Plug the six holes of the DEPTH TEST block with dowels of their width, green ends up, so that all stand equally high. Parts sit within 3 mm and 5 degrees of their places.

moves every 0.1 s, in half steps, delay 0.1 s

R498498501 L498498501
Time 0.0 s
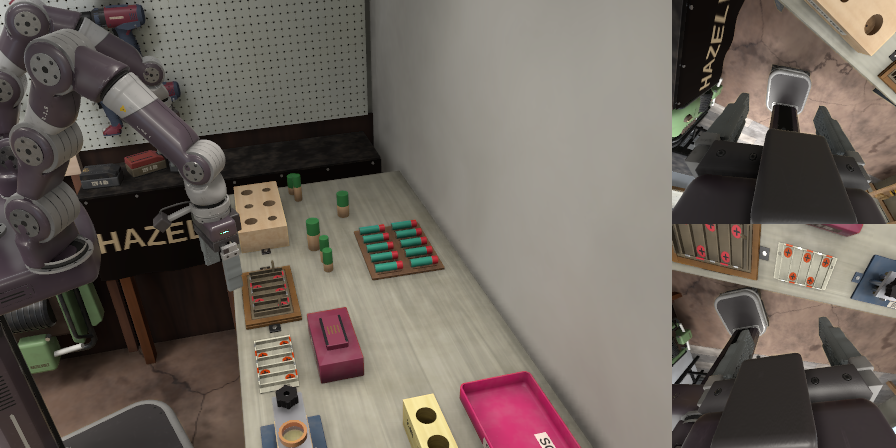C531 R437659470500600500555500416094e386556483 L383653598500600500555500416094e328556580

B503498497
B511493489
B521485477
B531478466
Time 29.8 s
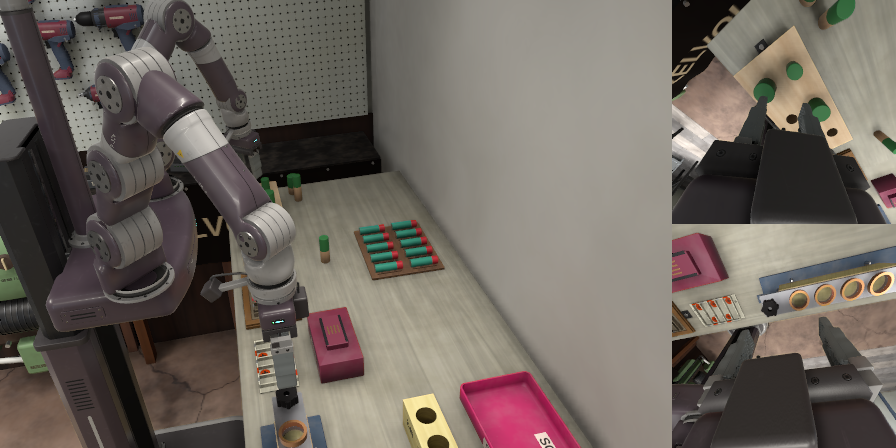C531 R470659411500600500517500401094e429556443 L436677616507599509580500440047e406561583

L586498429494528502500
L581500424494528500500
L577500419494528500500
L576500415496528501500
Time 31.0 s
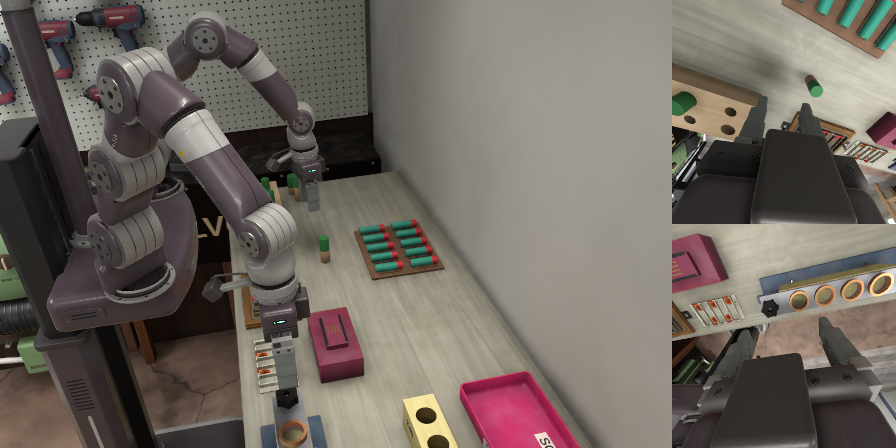C531 R471659411500600500517500401094e429556443 L478678562501600501532500405047e431568560

L529548432499524503500
L515550464498518501500
L504538488497512499500
L497518499
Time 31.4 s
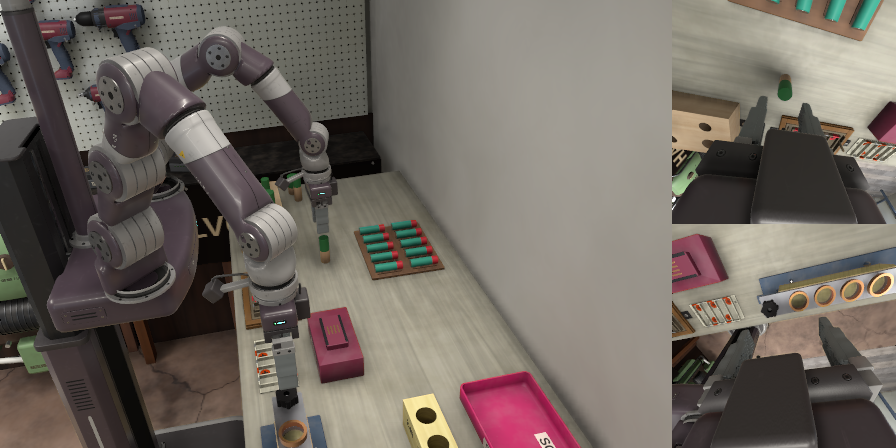C531 R471659411500600500517500401094e429556443 L482687553500600500519500402047e438575555

hold
hold
hold
L501512502
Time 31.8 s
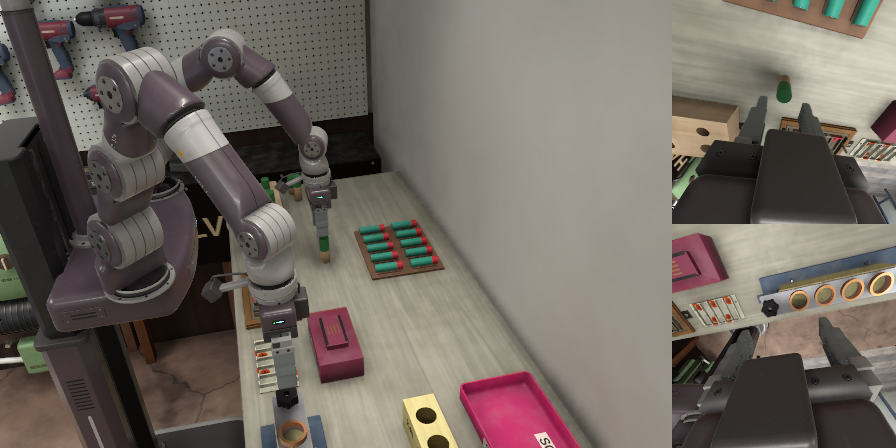C531 R470659411500600500517500401094e429556443 L482688552500600500518500402047e438575555

L501526504
L500540504
L499548503
L499544503
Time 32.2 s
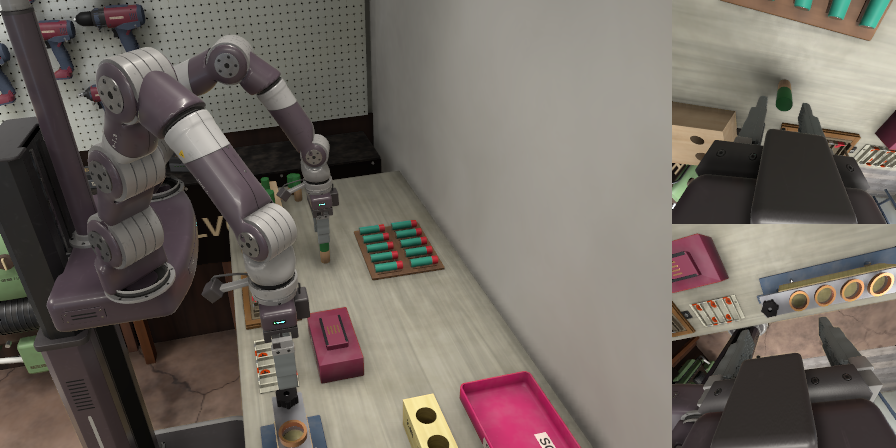C531 R471659411500600500517500401094e429556443 L482696553500600500519500402047e442580555

L498532501
L498516501
hold
hold
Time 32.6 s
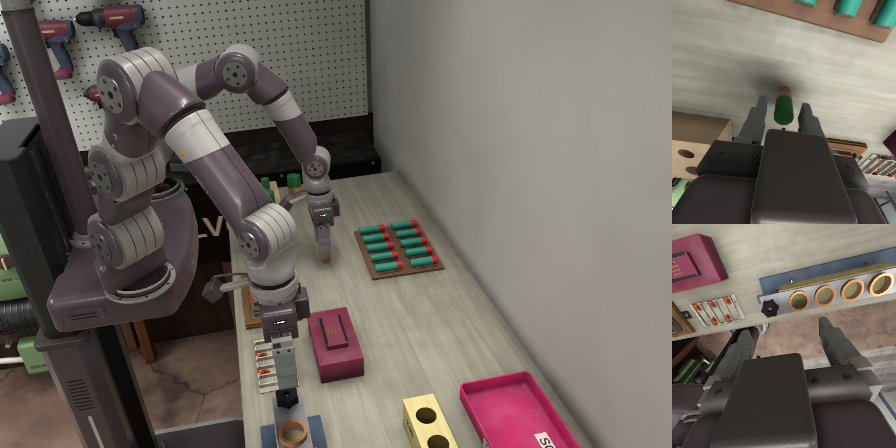C531 R471659411500600500517500401094e429556443 L482700553500600500519500402047e444583555

L498498501500500500460
L498498501500500500460
L499498503500500500475
hold
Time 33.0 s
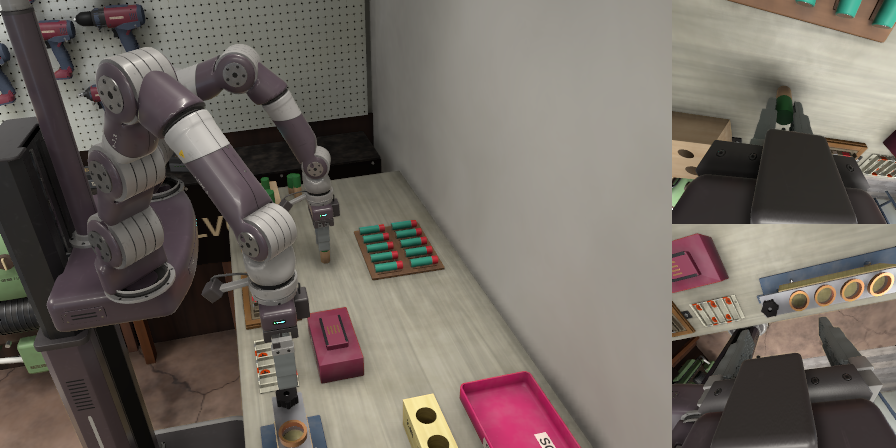C531 R471659411500600500517500401094e429556443 L483700553500600500519500402023e444583555

hold
hold
L496484501
L496464501
L494434502
